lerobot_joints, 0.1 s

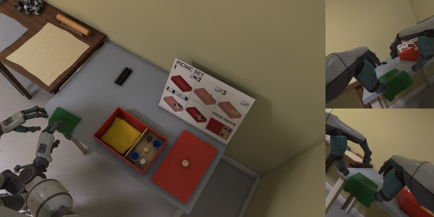R joints 34 64 -92 130 -67 -60 110, 395 -139 77, 63 23 -74, 69 25 67, 72, tips 21 12 153, 30 104 155, 6 104 154. L joints -19 16 -27 127 -30 -15 39, 397 -24 77, 58 -37 -72, -72 18 -67, 72, tips 21 -12 153, 30 -103 154, 6 -104 155. Torso joints 554. Base. Camera 282 -810 1287, 38 23 -90, 54 -84 1
{"right_j1.pos": 33.7, "right_j2.pos": 64.3, "right_j3.pos": -92.2, "right_j4.pos": 130.1, "right_j5.pos": -67.4, "right_j6.pos": -59.8, "right_j7.pos": 110.2, "right_grip.pos": 60, "right_thumb_x.pos": 21.3, "right_thumb_y.pos": 11.6, "right_thumb_z.pos": 153.2, "right_index_x.pos": 29.7, "right_index_y.pos": 104.1, "right_index_z.pos": 154.8, "right_middle_x.pos": 5.7, "right_middle_y.pos": 103.9, "right_middle_z.pos": 154.4, "left_j1.pos": -19.4, "left_j2.pos": 16.1, "left_j3.pos": -27.4, "left_j4.pos": 126.6, "left_j5.pos": -29.8, "left_j6.pos": -15.0, "left_j7.pos": 39.0, "left_grip.pos": 60, "left_thumb_x.pos": 21.1, "left_thumb_y.pos": -11.5, "left_thumb_z.pos": 153.4, "left_index_x.pos": 29.8, "left_index_y.pos": -103.3, "left_index_z.pos": 154.4, "left_middle_x.pos": 5.7, "left_middle_y.pos": -104.1, "left_middle_z.pos": 154.7, "t1.pos": 553.5, "forward.pos": 0.0, "left.pos": 0.0, "turn_left.pos": 0.0}

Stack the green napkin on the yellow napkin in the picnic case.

{"right_j1.pos": 33.7, "right_j2.pos": 64.2, "right_j3.pos": -92.2, "right_j4.pos": 130.1, "right_j5.pos": -67.5, "right_j6.pos": -59.7, "right_j7.pos": 110.0, "right_grip.pos": 60, "right_thumb_x.pos": 21.4, "right_thumb_y.pos": 11.8, "right_thumb_z.pos": 153.2, "right_index_x.pos": 29.7, "right_index_y.pos": 104.2, "right_index_z.pos": 154.8, "right_middle_x.pos": 5.7, "right_middle_y.pos": 104.0, "right_middle_z.pos": 154.4, "left_j1.pos": -20.2, "left_j2.pos": 14.0, "left_j3.pos": -28.1, "left_j4.pos": 127.9, "left_j5.pos": -34.9, "left_j6.pos": -17.9, "left_j7.pos": 34.5, "left_grip.pos": 60, "left_thumb_x.pos": 21.1, "left_thumb_y.pos": -11.6, "left_thumb_z.pos": 153.4, "left_index_x.pos": 29.8, "left_index_y.pos": -103.6, "left_index_z.pos": 154.4, "left_middle_x.pos": 5.5, "left_middle_y.pos": -103.7, "left_middle_z.pos": 154.0, "t1.pos": 553.5, "forward.pos": 0.1, "left.pos": 0.0, "turn_left.pos": 0.0}
